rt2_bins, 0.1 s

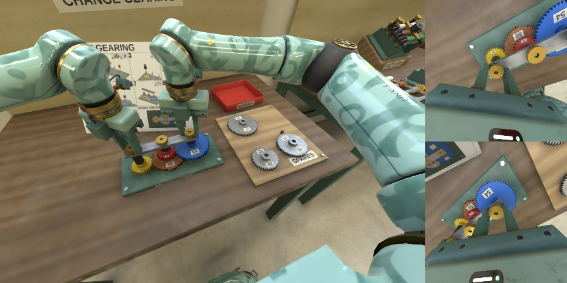R 531 -73 104, -1 0 -100, -43 -90 0, 30. L 530 87 102, 1 0 -100, -62 -78 0, 31. Base. Camera 218 -28 412, 62 -23 -75, -35 -94 0

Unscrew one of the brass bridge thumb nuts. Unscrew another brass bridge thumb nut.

0 128 128 128 128 128 174 220 128 128 128 129 128 173 220 128 128 128
